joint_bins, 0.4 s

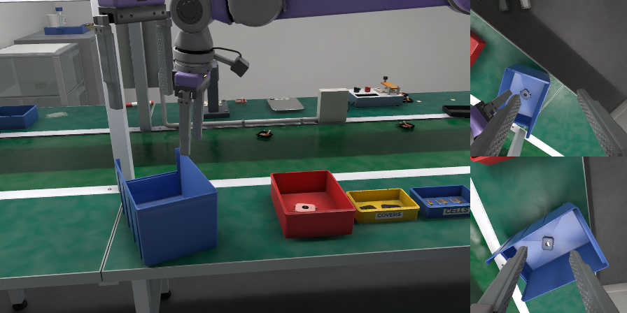R joints -29 38 87 -7 77 3, 558 129 954, 12 0 -99, -44 90 -5, 59. L joints 10 19 74 2 82 -10, 504 269 1085, 0 0 -100, 0 100 0, 80. Torso joints 277. Camera 33 623 1236, 59 -70 -40, -77 -64 -2

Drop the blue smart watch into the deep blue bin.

128 125 128 128 128 128 189 128 127 128 128 128 128 255 128
